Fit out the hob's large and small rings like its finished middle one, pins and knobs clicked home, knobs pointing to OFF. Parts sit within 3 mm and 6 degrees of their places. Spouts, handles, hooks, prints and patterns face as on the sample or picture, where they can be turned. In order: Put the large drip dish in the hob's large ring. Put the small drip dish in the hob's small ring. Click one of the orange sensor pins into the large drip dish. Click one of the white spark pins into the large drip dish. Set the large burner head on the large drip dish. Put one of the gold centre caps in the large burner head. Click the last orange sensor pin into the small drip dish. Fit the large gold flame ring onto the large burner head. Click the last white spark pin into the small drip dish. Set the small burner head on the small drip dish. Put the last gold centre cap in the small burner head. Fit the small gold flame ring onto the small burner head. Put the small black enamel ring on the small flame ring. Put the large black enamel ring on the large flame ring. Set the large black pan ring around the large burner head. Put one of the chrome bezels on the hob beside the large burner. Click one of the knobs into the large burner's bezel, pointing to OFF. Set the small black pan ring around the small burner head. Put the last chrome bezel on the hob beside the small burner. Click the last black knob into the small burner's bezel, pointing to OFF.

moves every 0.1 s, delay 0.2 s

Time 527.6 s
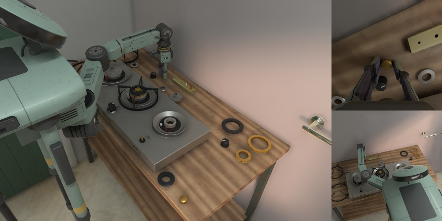C541 R497706566500600500528500404034e424654514

hold
hold
hold
hold
R500498500
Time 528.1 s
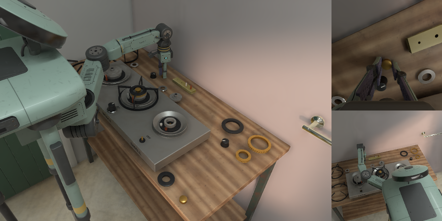C541 R497706566500600500528500404025e424654514

R499489499
R496479498
R483472494
R469470490
R459473487e459484493
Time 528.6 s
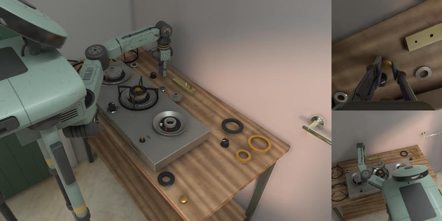C541 R496701566500600500528500404025e423652513

R455477485e457485491
R453479485e456489488
R452480484e457490486
R452480484
R452481484
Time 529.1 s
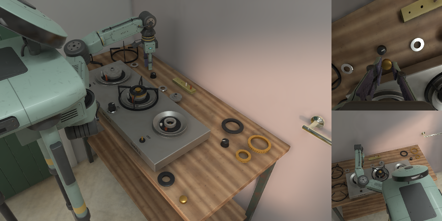C541 R475687559501600501528501404025e401645509

R453482484e462493480
R452481484499500501500e464492478
R453481484e465486473
R453483484e466481469
R462491487e473489474
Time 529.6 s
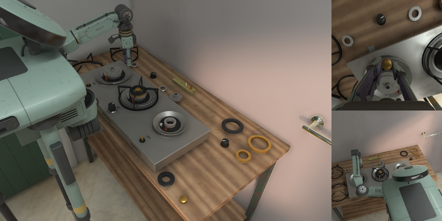C541 R449676550500600501528500404025e379641498

R473501491e481499483
R486507496
R495507499
R500505500
hold
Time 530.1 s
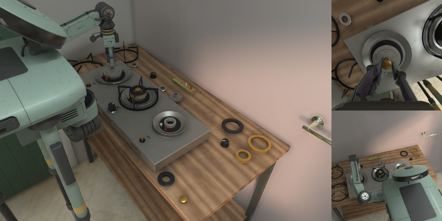C541 R432673544500600500528500404025e366637486

R500501500
hold
hold
hold
R498506500
R497511500
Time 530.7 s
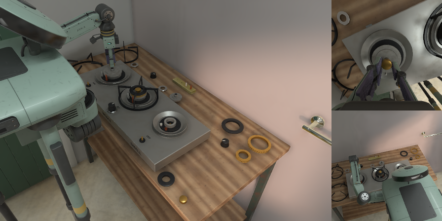C541 R432675544500600500528500404025e366637486

R498513500
R500511500
R500507500
R500502500
hold
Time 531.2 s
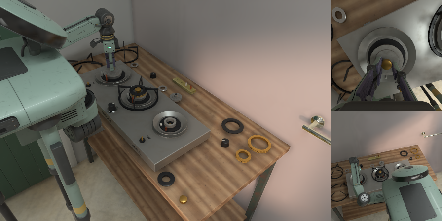C541 R431680544500600500528500404025e364640486

hold
R500500500500500500511
hold
hold
hold
hold
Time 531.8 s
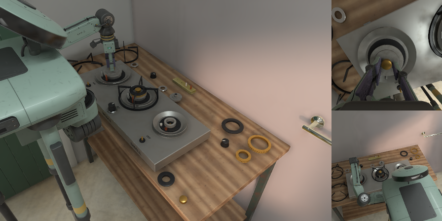C541 R431680544500600500528500404033e364641486

hold
R500494500
R501484500e503490499
R513482498500503500500e510488504
R532488496500507500500e519491513
R546496495500510500489e526495519
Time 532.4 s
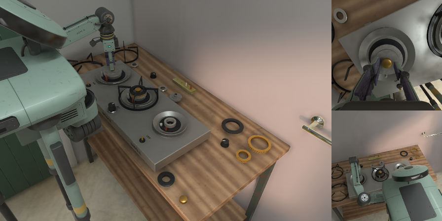C541 R431678544500600500528500404036e365639486

R552500494500511500500e530496521
R552503493500512500500e532498521
R553503493500512500500e534499520
R552504493500511499500e535501519
R552504493500511499500e538501518
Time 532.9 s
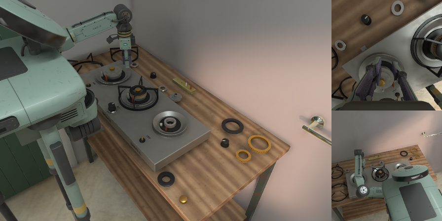C541 R455674541500600500510500401025e380636496

R551504493500511500500e540500516
R552504493501512500500e542500514
R552504494501512499500e543501512
R552504494500511499500e544502510
R552504493500511499500
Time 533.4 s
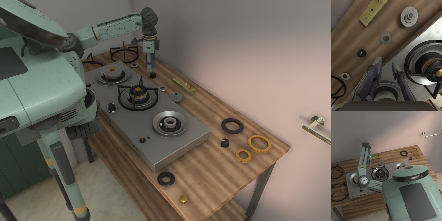C541 R483677537499600500488500401025e401636506

R553504493501512499500
R552504494501511500500
R551505494500511500500e548503498
R551509493500511499500e548504496
R549515494501511499500e545509495
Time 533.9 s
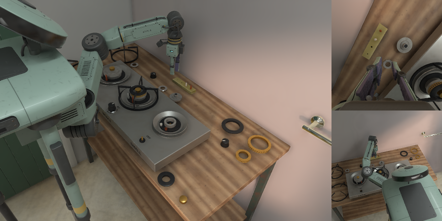C541 R512679534499600500467500406025e428638510

R537522496501508499500e533512497
R519528498500504499500e513514501
R505527500
R500518501
R499508501
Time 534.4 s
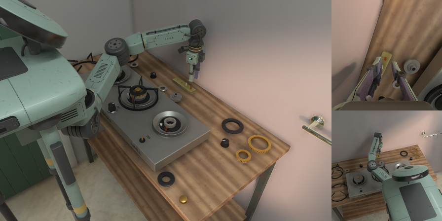C541 R534688531499600500452499412025e448643508

hold
hold
R500500500
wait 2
R501510501
R501519503
